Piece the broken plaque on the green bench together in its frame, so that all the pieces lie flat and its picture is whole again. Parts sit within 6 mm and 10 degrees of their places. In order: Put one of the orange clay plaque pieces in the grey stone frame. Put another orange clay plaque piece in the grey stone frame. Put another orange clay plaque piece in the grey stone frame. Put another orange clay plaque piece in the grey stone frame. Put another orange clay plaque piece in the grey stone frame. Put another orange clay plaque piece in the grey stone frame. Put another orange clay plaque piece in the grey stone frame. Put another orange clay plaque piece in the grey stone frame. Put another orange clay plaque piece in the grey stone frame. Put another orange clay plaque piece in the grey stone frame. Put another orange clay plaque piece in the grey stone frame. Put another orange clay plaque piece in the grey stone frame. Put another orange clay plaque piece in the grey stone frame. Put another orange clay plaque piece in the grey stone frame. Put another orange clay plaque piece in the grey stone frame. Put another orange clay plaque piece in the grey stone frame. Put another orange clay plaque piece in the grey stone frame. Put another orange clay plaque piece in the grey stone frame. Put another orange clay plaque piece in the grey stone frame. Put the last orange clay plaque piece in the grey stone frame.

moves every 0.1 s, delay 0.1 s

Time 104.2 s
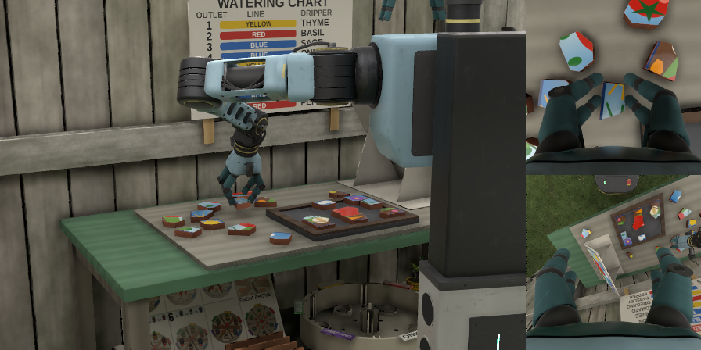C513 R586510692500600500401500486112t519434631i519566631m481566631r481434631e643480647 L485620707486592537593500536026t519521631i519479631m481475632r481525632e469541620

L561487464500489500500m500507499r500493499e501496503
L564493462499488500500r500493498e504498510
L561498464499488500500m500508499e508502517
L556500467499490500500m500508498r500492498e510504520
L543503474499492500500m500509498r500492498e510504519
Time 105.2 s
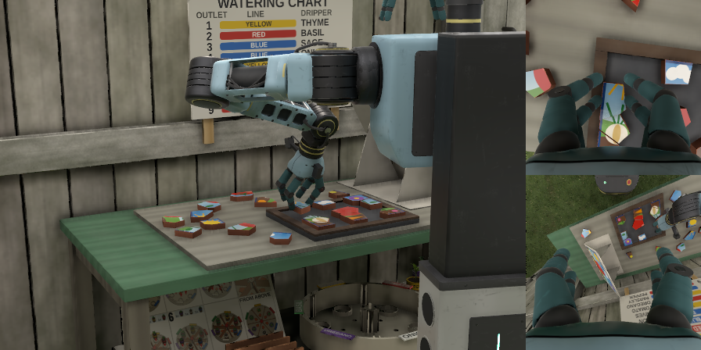C513 R586510692500600500401500486112t519434631i519566631m481566631r481434631e643480647 L519619686477592533583500556027t519522631i519478631m481476632r481524632e473542627

L501500499m500511496r500489497
hold
Lm500512496r500488496
hold
Lm500513496r500487496
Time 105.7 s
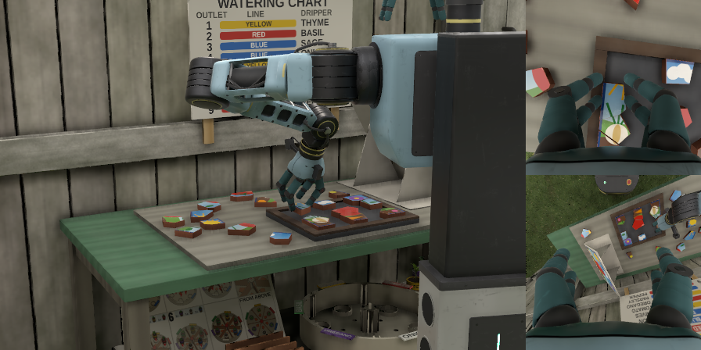C513 R586510692500600500401500486112t519434631i519566631m481566631r481434631e643480647 L519619686478592533583500556027t519522631i519478631m481476631r481524631e473542627

hold
Lr500486496
Lm500514496
L501500500499500499500
L501501501r500485496
L501502501m500515496
L501503500r500484496
L501505500
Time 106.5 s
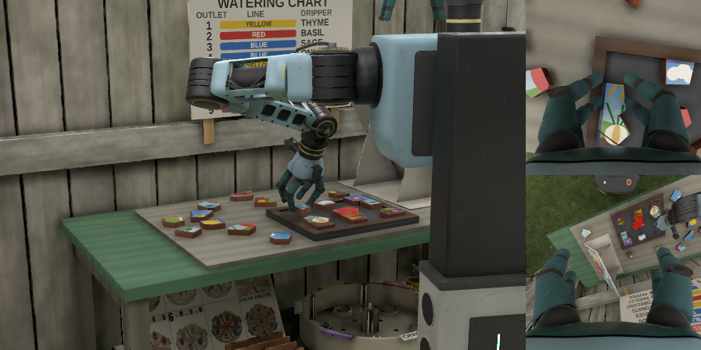C513 R586510692500600500401500486112t519434631i519566631m481566631r481434631e643480647 L519620687479592532583500556027t519522631i519478631m481476631r481524631e473542627

L501507499m500516495
L501507498r500483495
L501506498m500517495
L500504498
L500502498t500507500i500494500m500511496r500489496
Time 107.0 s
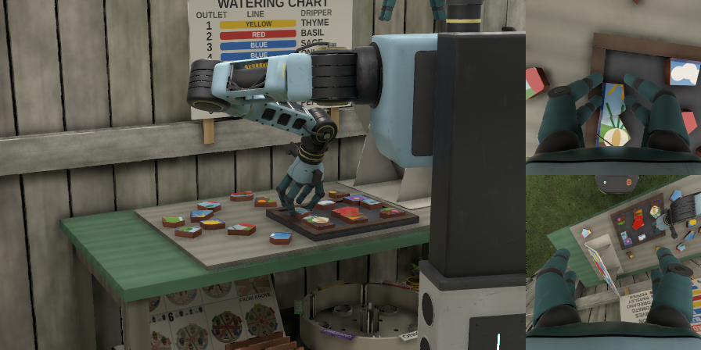C513 R586510692500600500401500486112t519434631i519566631m481566631r481434631e643480647 L519623687478592532583500556027t519522631i519478631m481476631r481524632e473543628

L501501498t500510500i500490500m500506497r500494497
Lm500505497r500496497
Lm500504497r500497497
Lm500503498r500498498
Lm500501499r500499499
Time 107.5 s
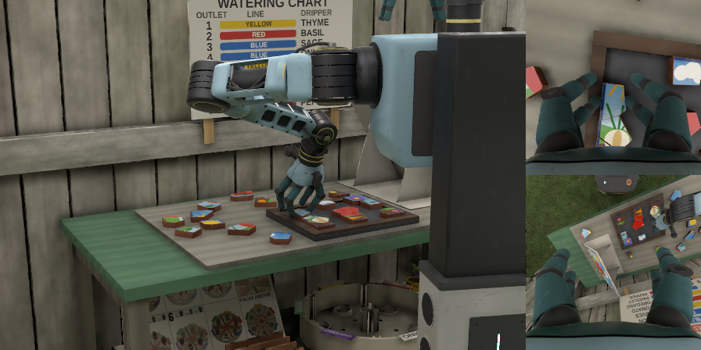C513 R586510692500600500401500486112t519434631i519566631m481566631r481434631e643480647 L519624686478592532583500556046t519531631i519469631m481475629r481525630e473544627

Lm500499500r500500499
Lm500499500r500501500
Lm500498501r500502501
Lm500497501r500503501
Lm500495501r500504501
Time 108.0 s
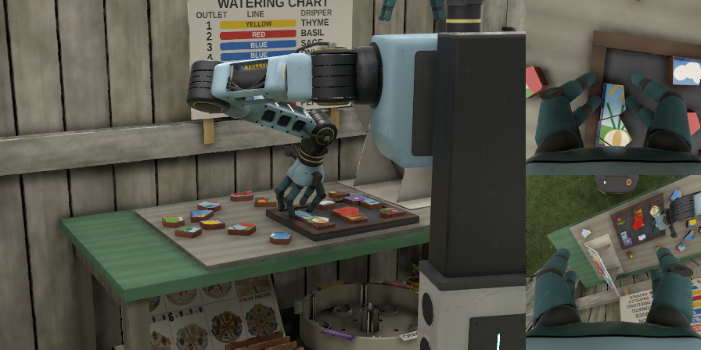C513 R586510692500600500401500486112t519434631i519566631m481566631r481434631e643480647 L519623686479592532583500556047t519531631i519469631m481474630r481527630e473544627

L500495499m500495501r500504501
L500491499
L501486499
L501483500t500506500i500494500m500494500r500507500
L497484507500503501500t500510500i500491500m500490500r500510500
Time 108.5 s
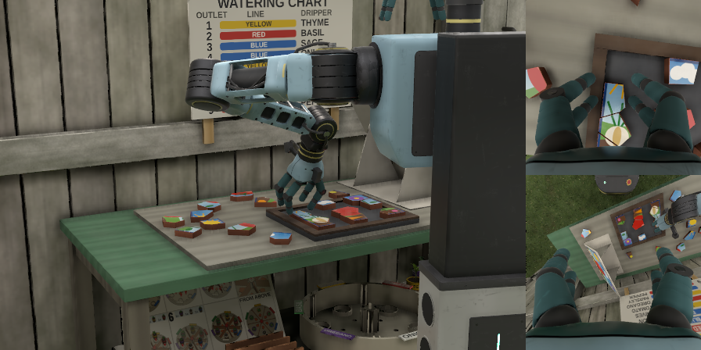C513 R586510692500600500401500486112t519434631i519566631m481566631r481434631e643480647 L519620686479592532583500556047t519532631i519468631m481468631r481531631e473543627

L491487516501506501500t500508500
L481492533502511502500i500495500
L471496547504516502500
L465498557505519502500m500499500
L463498561506520502500e504497507
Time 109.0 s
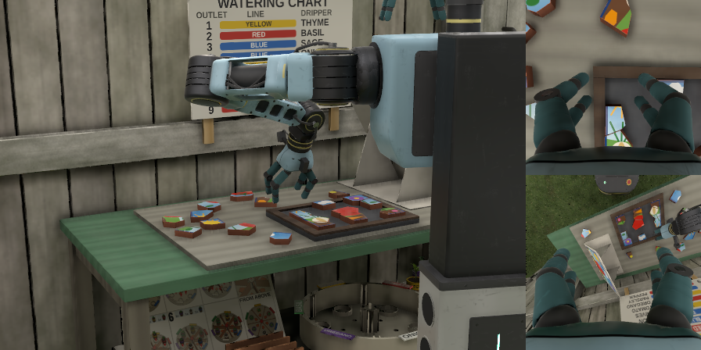C513 R586510692500600500401500486112t519434631i519566631m481566631r481434631e643480647 L512617699482591537590500544064t519541631i519460631m481459631r481540631e472541626

L462498561507520502500e506497510
L463497561507521502500
L462497560507521502500
L463498560507521501500
L465502556507519501500
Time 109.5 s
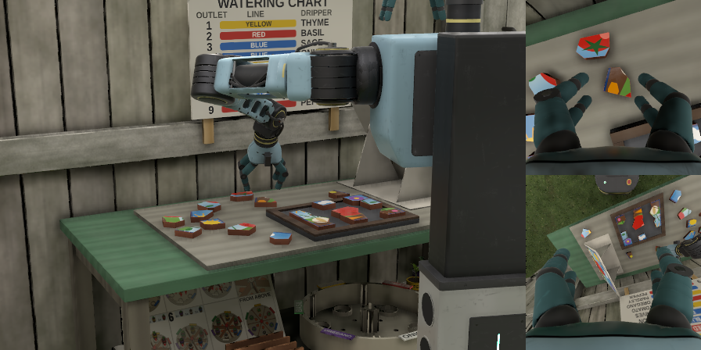C513 R586510692500600500401500486112t519434631i519566631m481566631r481434631e643480647 L496616726493588547599500515065t519541631i519460631m481459631r481541631e475540631

L468506551507517501500
L476510538506513501500
L484511525505509501500
L492509513
L497507505
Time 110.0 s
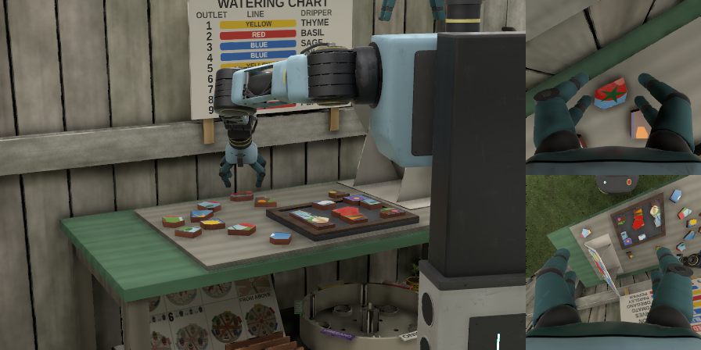C513 R586511693500600500401500486112t519434631i519566631m481566631r481434631e643480647 L485620745504584554600500493065t519541631i519460631m481459631r481541631e487549642

hold
hold
L501500498500500500500
hold
hold
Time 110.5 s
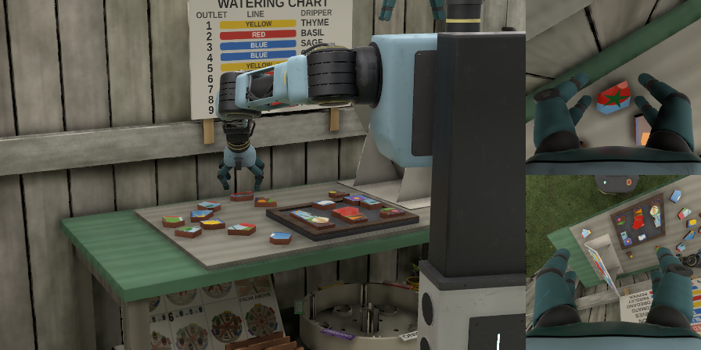C513 R586510692500600500401500486112t519434631i519566631m481566631r481434631e643480647 L484621745504584554600500493065t519541631i519460631m481459631r481541631e488550642

hold
hold
hold
L502498499
L502498498
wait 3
L502504498
L501509498
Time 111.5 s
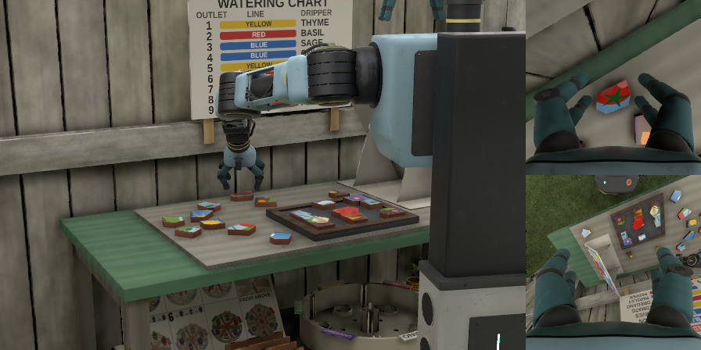C513 R586510692500600500401500486112t519434631i519566631m481566631r481434631e643480647 L485621745504584554600500493065t519541631i519460631m481459631r481541631e488550642

L501512498
L501511498t500495500i500505500m500505500r500495500
L502508498
L502505498t500495500i500505500m500505500r500495500
Lt500496500i500505500m500505500r500495500
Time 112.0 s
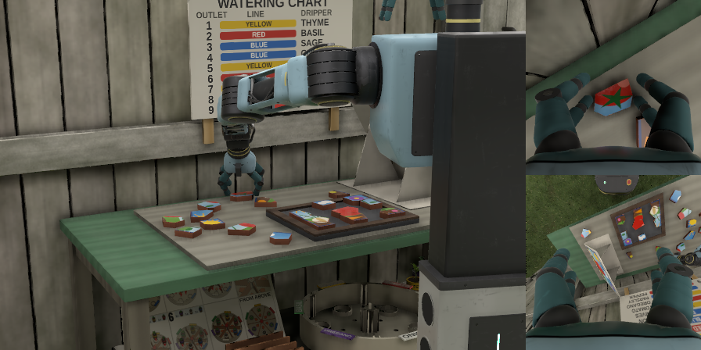C513 R586510692500600500401500486112t519434631i519566631m481566631r481434631e643480647 L485626745504584554600500493057t519536631i519463631m481463631r481537631e489553643

Li500505500m500505500r500495500
Lt500494499i500510499m500511499r500489499
Lt500491498i500515497m500517497r500483497
L501497499t500501500i500498500m500503500r500498500
L501494499t500504501m500503500r500498500
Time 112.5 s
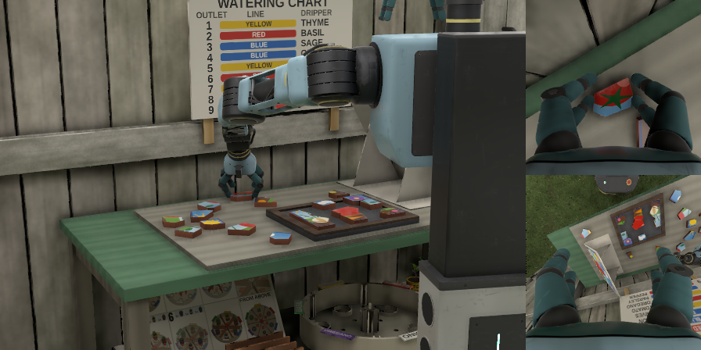C513 R586510692500600500401500486112t519434631i519566631m481566631r481434631e643480647 L485627745504584554600500493039t519529630i519473630m481464631r481535631e490553643

L501489499m500504500
L502485498500499500500m500505500r500496500
L505481495499494500500m500506500r500495500
L509478492498485500500
L518479487495471499500m500506500r500494500
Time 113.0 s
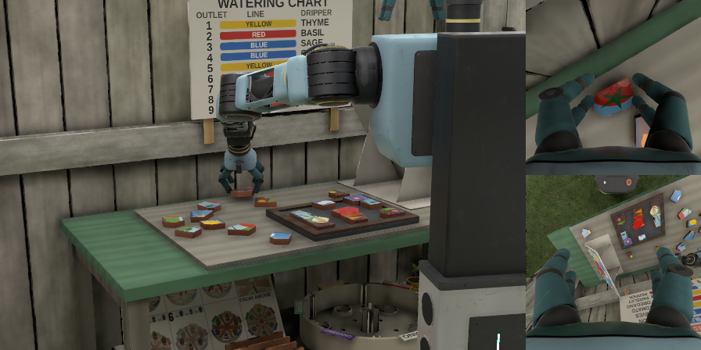C513 R586510692500600500401500486112t519434631i519566631m481566631r481434631e643480647 L485623744503584554600500495049t519533631i519467631m481464631r481536631e487550642

L524481481493458499500m500507499r500493499
L528486478493449498500
L529492476494445498500r500492499
L529497475495444497500m500508499e527492521
L530499473495445496500r500491499
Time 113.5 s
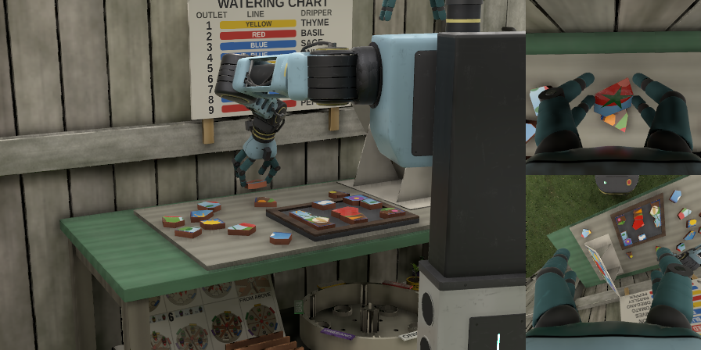C513 R586510692500600500401500486112t519434631i519566631m481566631r481434631e643480647 L493616737477589540586499551050t519533631i519467631m481465631r481536631e488541644

L530499472496445496500
L532499471497445497500m500509499
L534499471498444498500r500490499
L535499470498444498500m500510499
L535499470499444499500r500489499
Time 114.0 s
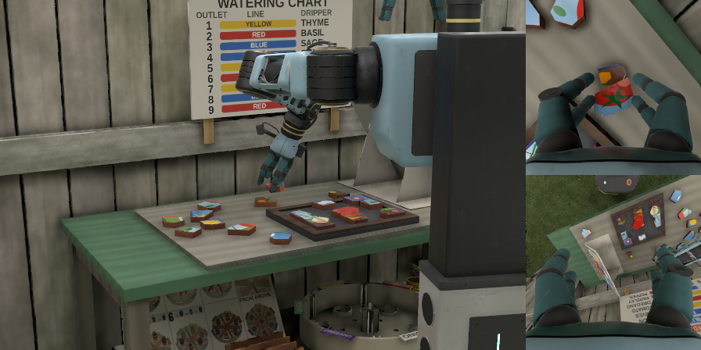C513 R586510692500600500401500486112t519434631i519566631m481566631r481434631e643479647 L507616723461592506513499599050t519533631i519467631m481465631r481535631e502541653

L536500470498445500500m500511498
L537500470498445502500r500488498
L539499471497445503500
L539499471496445503500m500512498
L540499472495445503500r500487498
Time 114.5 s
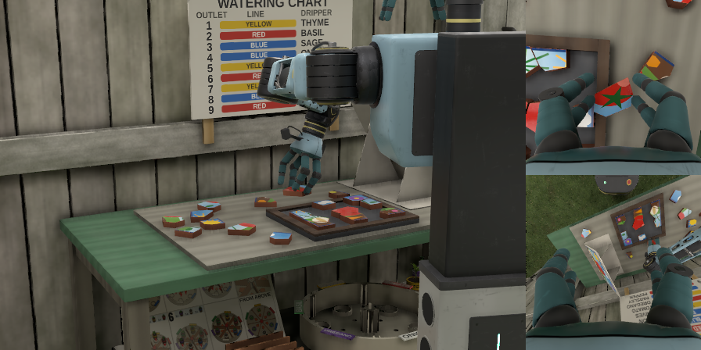C513 R586510692500600500401500486112t519434631i519566631m481566631r481434631e643479647 L520616712466591477443499582050t519533631i519467631m481465631r481535631e510544656

L540499473493445502500
L539499474492445502500m500513498
L536499477492448501500
L532499479492454500500m500514498r500486498
L525502484493465499500
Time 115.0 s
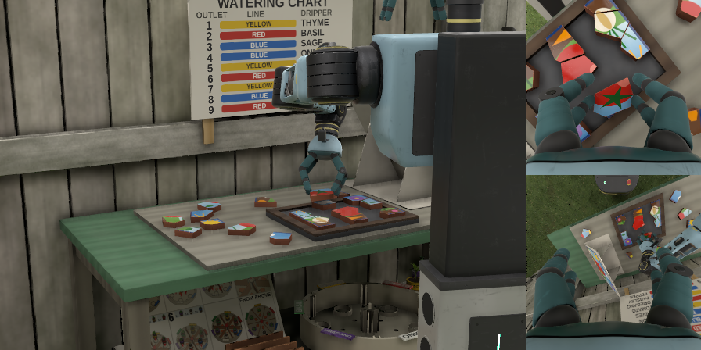C513 R586510692500600500401500486112t519434631i519566631m481566631r481434631e643479647 L537616701492587452401499515050t519533631i519467631m481465631r481535631e516549657

L517505488495475498500r500485497
L510507493497486498500m500515498
L505506496
Lr500485497
Lm500516497
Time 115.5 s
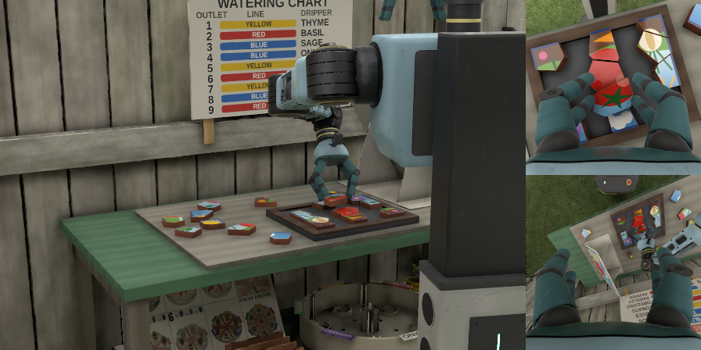C513 R586510692500600500401500486112t519434631i519566631m481566631r481434631e643479647 L544618696511584447402500479050t519533631i519467631m481465631r481534631e514552655

Lm500517497r500484497
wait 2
Lm500518497
Lr500483497
L500499499
Lm500519497
hold
L500499498r500482497
Lm500520496
hold
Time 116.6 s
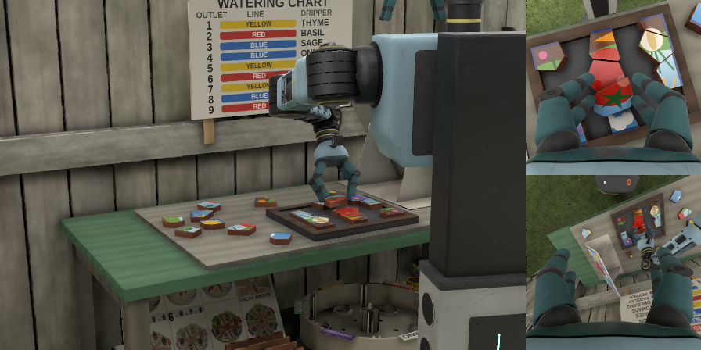C513 R586510692500600500401500486112t519434631i519566631m481566631r481434631e643479647 L544618696511584447402500479050t519533631i519467631m481465631r481535631e514552655

L500500498r500481496
L500501499501501500500m500521496
L500503499
L500505499501502500500r500480496
L500506498
L501506498m500521496
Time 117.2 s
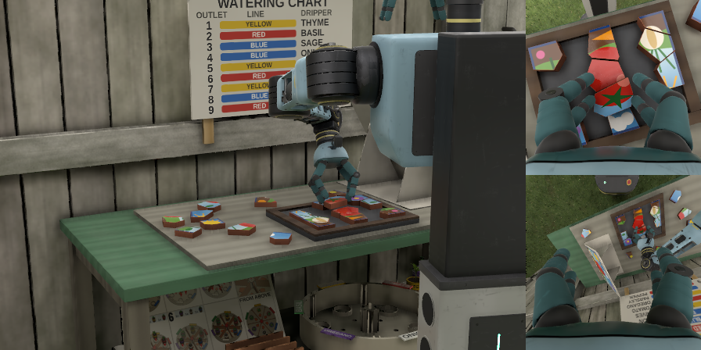C513 R586510692500600500401500486112t519434631i519566631m481566631r481434631e643479647 L544620696511584447402500481050t519533631i519467631m481466631r481535631e514553655

L501506498m500522496r500479496
L501506499m500522495
L500506499
L500505499r500478495
Lm500523495
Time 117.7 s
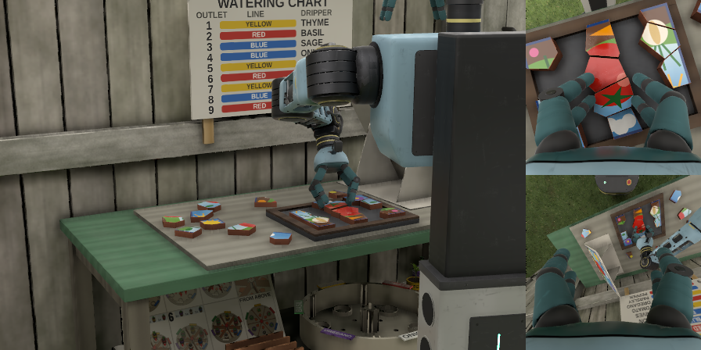C513 R586510692500600500401500486112t519434631i519566631m481566631r481434631e643479647 L544623696510584447402500481050t519533631i519467631m481466631r481535631e516554655

L501501498
Lr500477495
hold
hold
Lt500508500i500492500m500516497r500484497
Lt500510500i500490500m500512498r500488498
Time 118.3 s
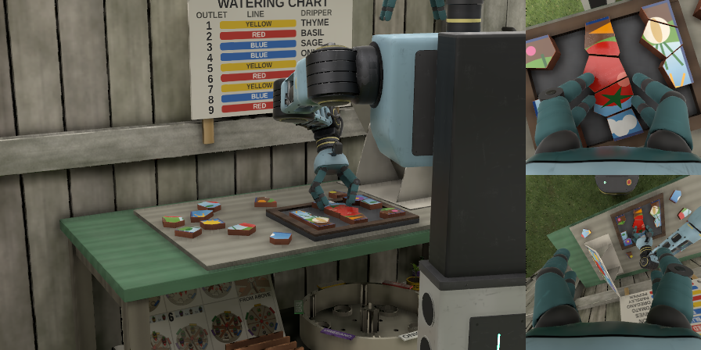C513 R586510692500600500401500486112t519434631i519566631m481566631r481434631e643479647 L544624696510584447402500481050t519533631i519467631m481466631r481535631e516555655

Lm500511498r500489498
Lm500509499r500490499
Lm500508499r500492499
Lm500506499r500493499
Lm500505499r500494499
Lm500503499r500496499
Lm500502499r500497499
Lm500501500r500499500
Lm500499500r500500501
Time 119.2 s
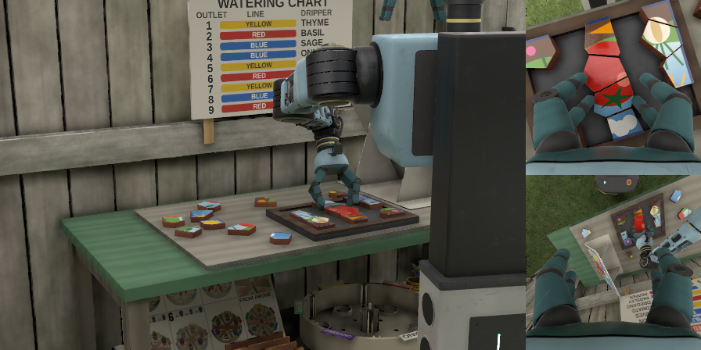C513 R586510692500600500401500486112t519434631i519566631m481566631r481434631e643479647 L544624696510584447402500481069t519543631i519457631m481464631r481536631e516555655

Lm500499500r500501500
Lm500498500r500502500
Lm500496500r500503500
Lm500495500r500505500
hold
Lm500497500r500504500
Lr500502500
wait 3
L500495498
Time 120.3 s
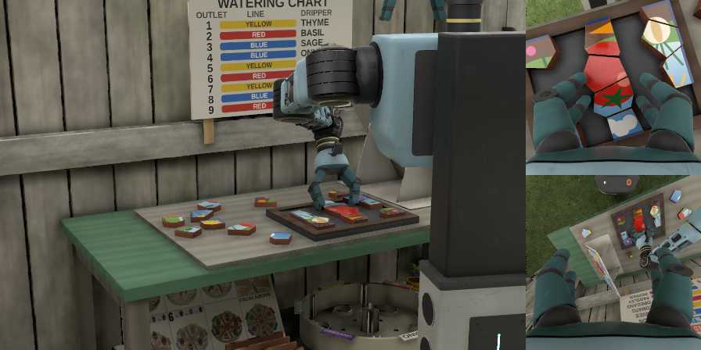C513 R586510692500600500401500486112t519434631i519566631m481566631r481434631e643479647 L544624696510584447402500481069t519543631i519457631m481458631r481542631e516555655

L500491498
L500485498
L498482498500501500500t500493500i500507500m500505500r500495500
L489482495501505500500t500490500i500510500
L476485491502512500500t500495500i500505500m500505500r500495500
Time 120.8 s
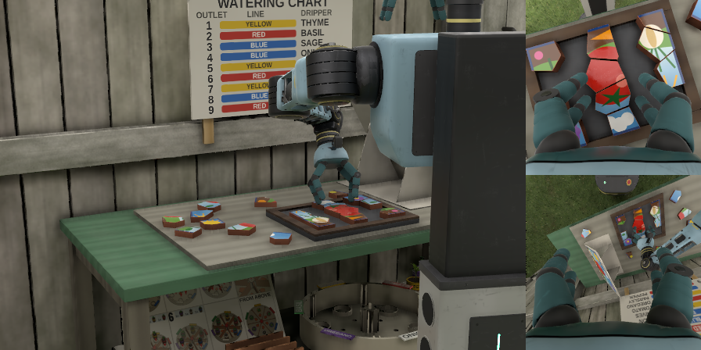C513 R586510692500600500401500486112t519434631i519566631m481566631r481434631e643479647 L544619696510584447402500482063t519539631i519460631m481460631r481540631e514553655

L454491484503523500500t500495500i500505500m500505500r500495500
L434496479503534500500m500505500r500495500
L421498476504540500500t500499500i500501500m500501500r500499500
L417499475504543500500t500496499i500507499m500507499r500493499
L417499475504543499500t500499500i500501500m500501500r500499500
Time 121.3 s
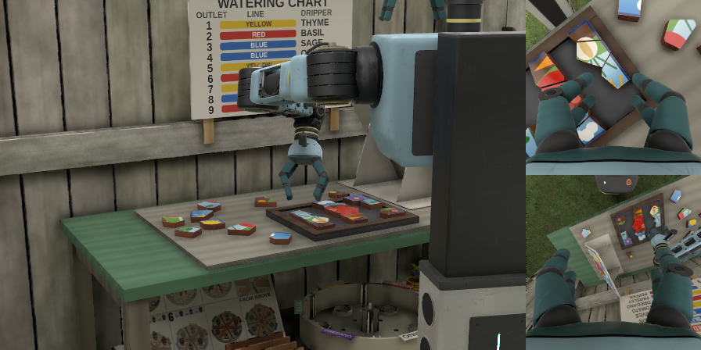C513 R586511692500600500401500486112t519434631i519566631m481566631r481434631e643479647 L519616690489587453403501523050t519533631i519466631m481465631r481535631e497548649

L417500475504543499500t500495499i500507499m500507499r500493499
L417500476504543498500t500501500i500499500m500500501r500500501e454483453
L418501477503543498500i500498500r500501500
L424504478503540497500
L433509481502535498500m500499500r500501500
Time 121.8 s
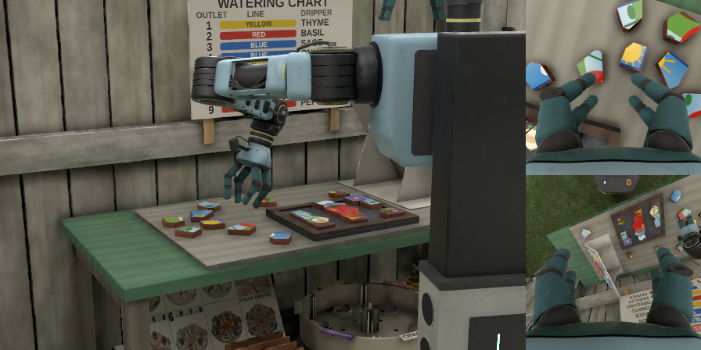C513 R586510692500600500401500486112t519434631i519566631m481566631r481434631e643479647 L483617681468591473436500577046t519531631i519469631m481468631r481532631e475541631

L450511486501527498500
L467511491501518499500
L483509495501510500500
L494506498
L499503499
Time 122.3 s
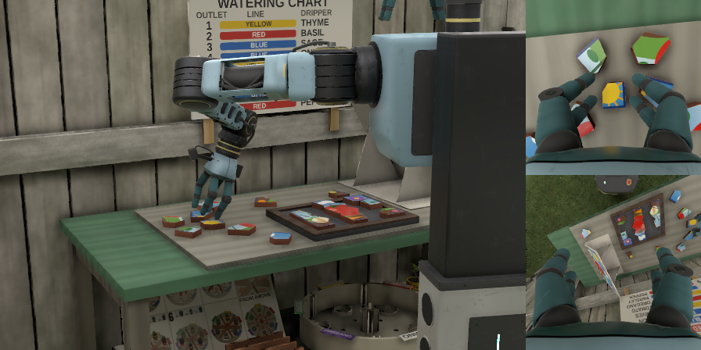C513 R586510692500600500401500486112t519434631i519566631m481566631r481434631e643479647 L465621677464592486464500593048t519532631i519468631m481468631r481532631e467540616

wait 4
L501499499
hold
L502499500
hold
hold
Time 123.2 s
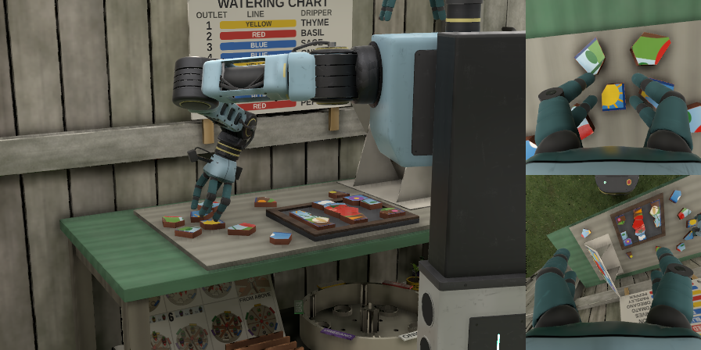C513 R586510692500600500401500486112t519434631i519566631m481566631r481434631e643479647 L465622677463592486464500593048t519532631i519468631m481468631r481532631e467541616

L501499499
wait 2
L501502499
L501508499500499500500
L501511499
L501512499t500499500i500501500m500501500r500499500
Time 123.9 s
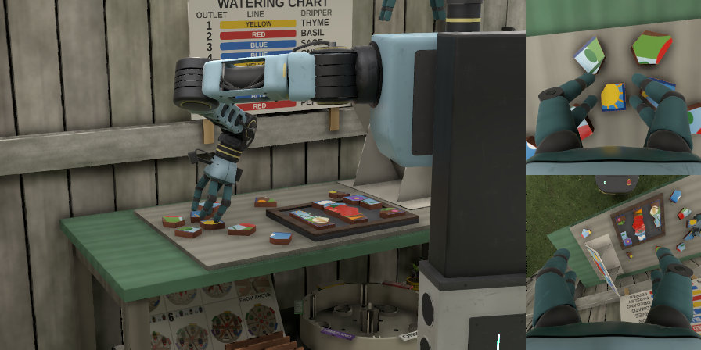C513 R586510692500600500401500486112t519434631i519566631m481566631r481434631e643479647 L465624677464592486463500593048t519532631i519468631m481468631r481532631e468541617

L502510499t500495500i500505500m500505500r500495500
L501506499
L501503499t500495500i500505500m500505500r500495500
Lt500496500i500505500m500505500r500495500
Lt500498500m500504499r500496499
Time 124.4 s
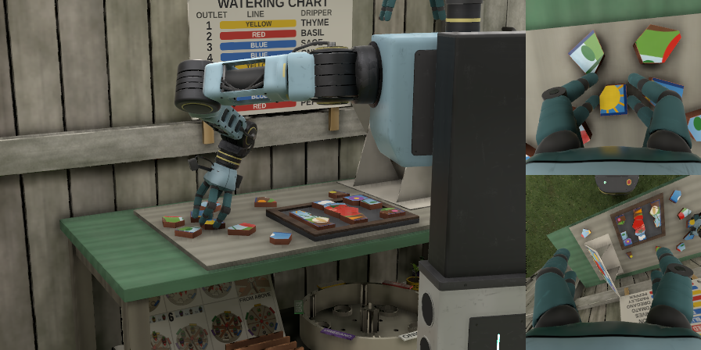C513 R586510692500600500401500486112t519434631i519566631m481566631r481434631e643479647 L465627677464592486463500593036t519526631i519473631m481472631r481528631e468542618

Lt500496499i500508498m500510498r500490498
L501498500t500493498i500513496m500515496r500484496
L501496500t500492497i500512496m500516495r500483495
L501491499t500495499r500484496
L501487499t500506502i500491503m500503500r500497500
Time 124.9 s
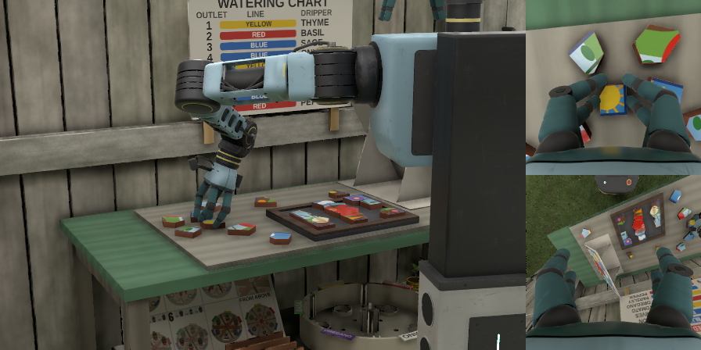C513 R586511692500600500401500486112t519434631i519566631m481566631r481434631e643479647 L465627677464592486463500593016t519518628i519486627m481474631r481527631e468542618

L505482500500497500500t500507503
L511480502500491500500r500496500
L524479506500479500500m500505500r500495500
L537480510500466500500r500494499
L548484513500457500500m500506499e519501538
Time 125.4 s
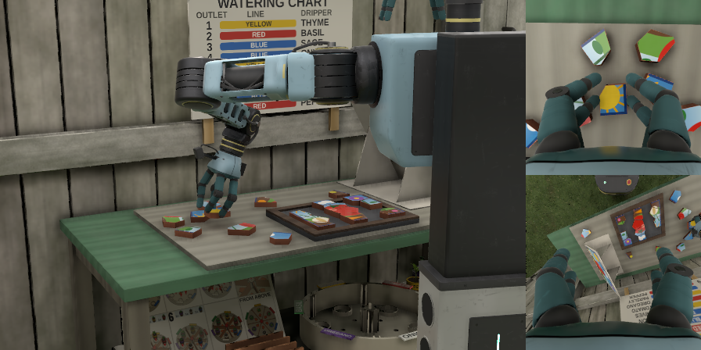C513 R586510692500600500401500486112t519434631i519566631m481566631r481434631e643479647 L469620678466592481450499586032t519524631i519476631m481472632r481527632e468541618

L553490514499453500500m500507499r500493499e522502538
L555495515499451500500
L556498515500451500500m500508499r500492499
L556499516500451500500m500508498r500492498
L556499517500451500500m500509498r500491498
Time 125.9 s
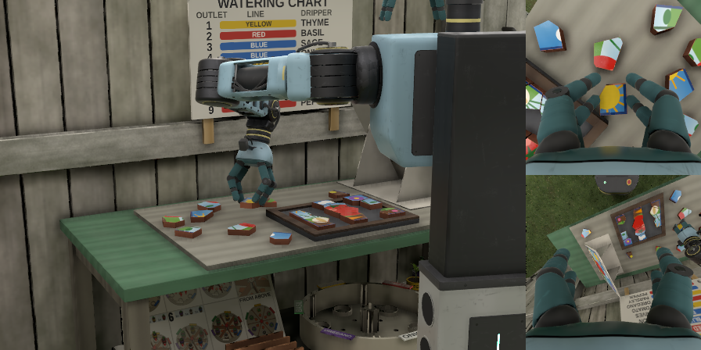C513 R586510692500600500401500486112t519434631i519566631m481566631r481434631e643479647 L495616685489592462403499526032t519524631i519476631m481473632r481527632e479543635

L553499517500453499500
L549499516501457499500m500510498
L540501513501465499500m500510497r500490497
L529504509501474500500m500511497
L517507505500485500500r500489497
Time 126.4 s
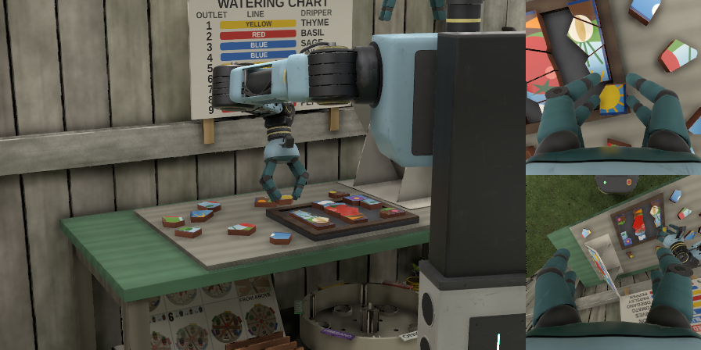C513 R586510692500600500401500486112t519434631i519566631m481566631r481434631e643479647 L515617691512592463405500468032t519524631i519476631m481473632r481527632e485546641

L508507502m500512497
L503505500
L501502499501499500500m500512496r500488497
Lm500513496
Lr500487497
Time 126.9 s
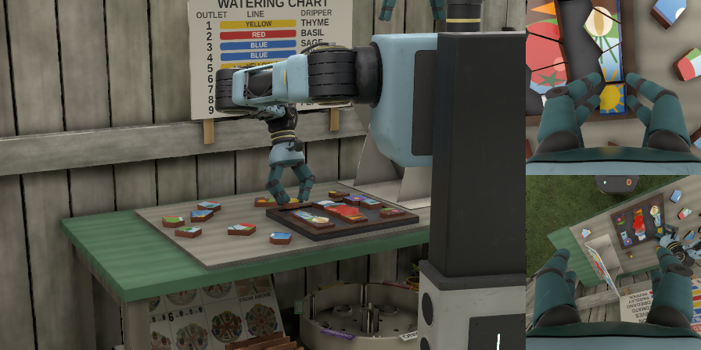C513 R586510692500600500401500486112t519434631i519566631m481566631r481434631e643479647 L517619692515592464408500461032t519524631i519476631m481473631r481527631e486548641

Lm500513496
Lm500514496r500486496
hold
Lr500485496
Lm500515496
hold
L502500499m500516496r500484496
L503501499500500501500r500484495
L503502499
L502502499m500517496r500483495
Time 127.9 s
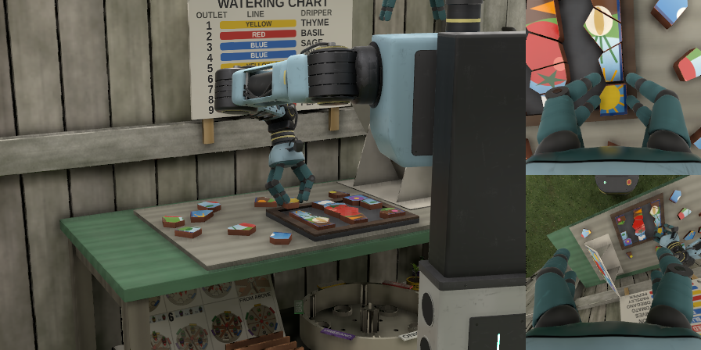C513 R586510692500600500401500486112t519434631i519566631m481566631r481434631e643479647 L517619692514592464408499461032t519524631i519476631m481473631r481526631e486548641

L501503499
L501504499m500518496r500483495
L501506499r500482495
L501506499m500519495
L500505499
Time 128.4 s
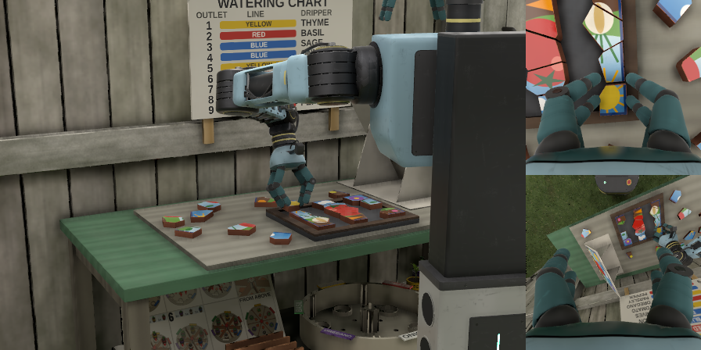C513 R586510692500600500401500486112t519434631i519566631m481566631r481434631e643479647 L517622692514592464408499461032t519524631i519476631m481473632r481526631e487549642

L500504499r500481495
Lm500520494
L501501499
L501500499r500480494
L501500499m500521494
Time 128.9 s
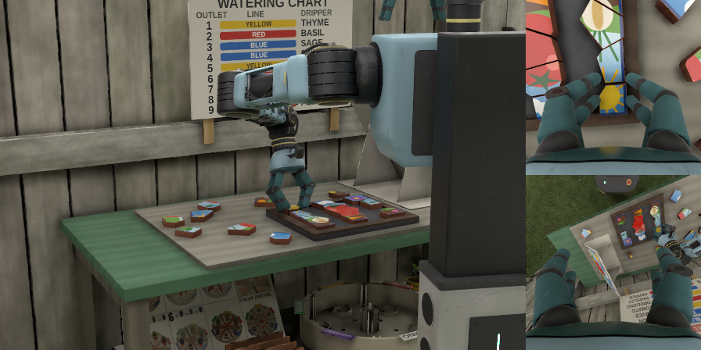C513 R586510692500600500401500486112t519434631i519566631m481566631r481434631e643479647 L517623692514592464408499461032t519524631i519476631m481473632r481526631e487549642

hold
Lm500522493r500479494
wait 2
Lt500510500i500490500m500513495r500488496
Lm500511495r500490496
Lm500509496r500492496
Lm500508497r500493497
Lm500507498r500494498
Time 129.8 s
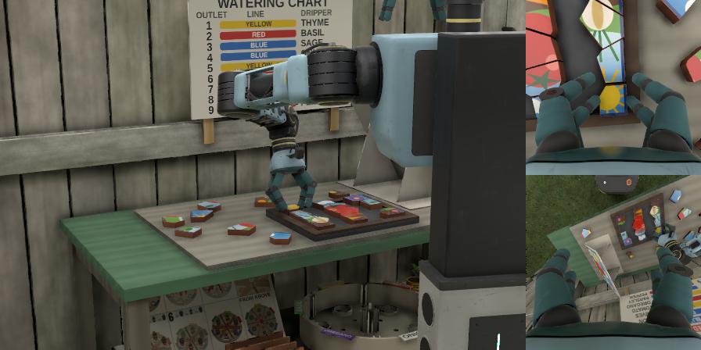C513 R586511692500600500401500486112t519434631i519566631m481566631r481434631e643479647 L517624692514592464408499461050t519534631i519467631m481473630r481527630e487549642

Lm500505498r500495499
Lm500504499r500496499
Lm500502499r500497499
Lm500501500r500499500
Lm500499500r500499500
Lm500499500r500501500
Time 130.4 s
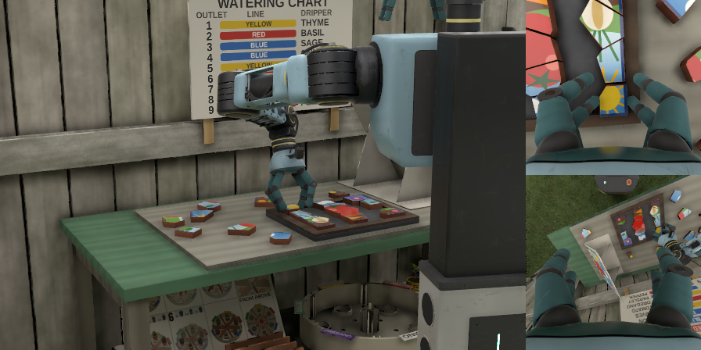C513 R586510692500600500401500486112t519434631i519566631m481566631r481434631e643479647 L517624692514592464408499461051t519534631i519466631m481472630r481528630e487549642

Lm500498500r500502500
Lm500497501r500503501
Lm500495501r500505501
L501498499
L501494499
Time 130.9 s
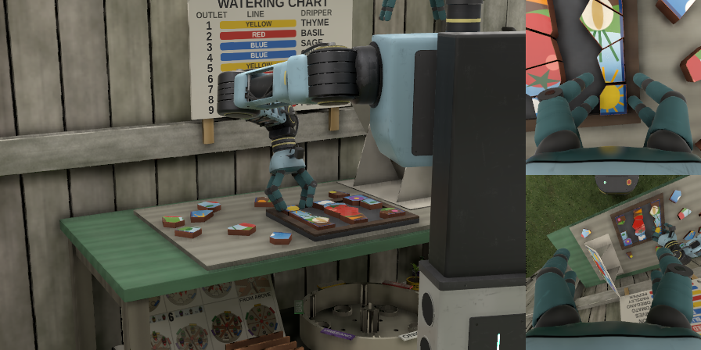C513 R586510692500600500401500486112t519434631i519566631m481566631r481434631e643479647 L517624692514592464408499461051t519534631i519466631m481468631r481532631e487549642

L501489499m500498500r500502500
L501484499
L498483497500498500500t500498500i500503500m500503500r500497500
L491485494499496500500t500494499i500508499m500509499r500491499
L480489488498491499500t500498500i500502500m500502500r500498500
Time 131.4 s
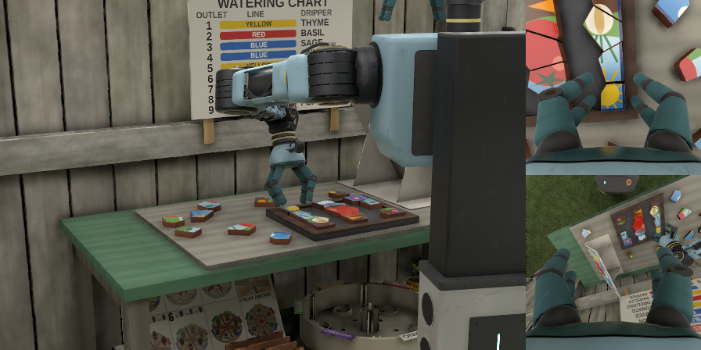C513 R586510692500600500401500486112t519434631i519566631m481566631r481434631e643479647 L517619692514592464408499461051t519534631i519467631m481466631r481534631e486548641

L463493479497484498500
L449496472496478497500
L441498467496475497500
L439499466496474497500
L439498466496474496500
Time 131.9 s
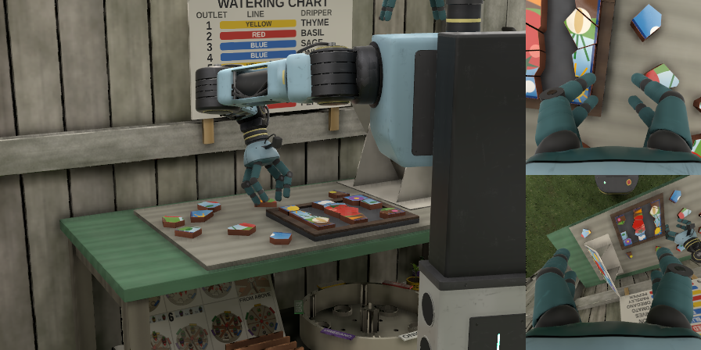C513 R586510692500600500401500486112t519434631i519566631m481566631r481434631e643479647 L498616682527590466422500437046t519531631i519469631m481469631r481531631e472546625

L439498467496474496500
L438498467496475495500
L440501468497475496500
L444505470498477496500
L452509474498480497500
